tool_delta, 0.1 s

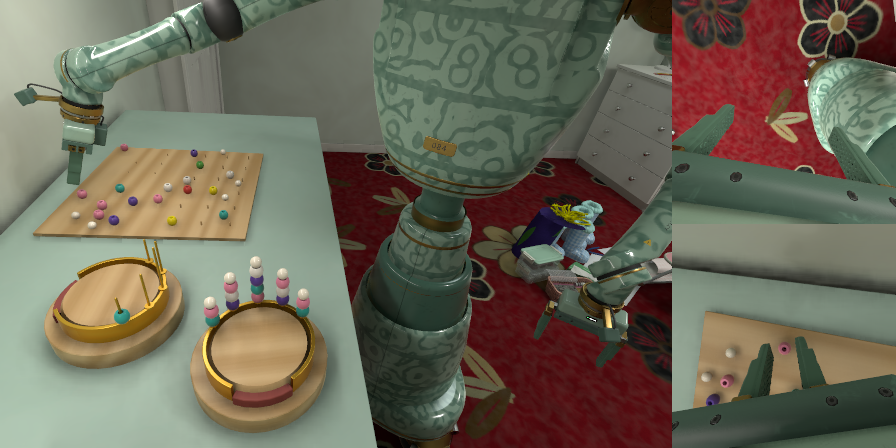R -497 400 684, -31 94 -15, -45 -1 89, 27. L 541 627 505, 1 100 0, -85 1 53, 110. Base. Camera 1282, 5 57 82, 100 -8 0

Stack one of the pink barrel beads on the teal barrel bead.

R498499505 B500500500
